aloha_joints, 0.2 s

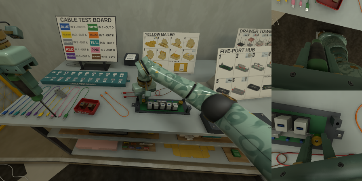R joints 81 5 -69 68 -159 124 172, 562 -20 38, 0 -1 -100, -37 93 -1, 22. L joints 146 69 -110 120 162 -128 96, 383 322 264, 0 0 -100, -2 -100 0, 29. Torso joints 276. Base. Camera 175 4 467, 74 3 -68, 5 -100 0
[2.552, 1.196, -1.915, 2.091, 2.824, -2.241, 1.677, 0.26, 1.413, 0.093, -1.207, 1.185, -2.772, 2.163, 3.006, 0.20, 0.276, 0.000, 0.000, 0.000]

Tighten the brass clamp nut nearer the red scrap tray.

[2.553, 1.196, -1.915, 2.091, 2.824, -2.241, 1.678, 0.17, 1.409, 0.093, -1.202, 1.186, -2.777, 2.164, 3.020, 0.00, 0.276, 0.000, 0.000, 0.000]
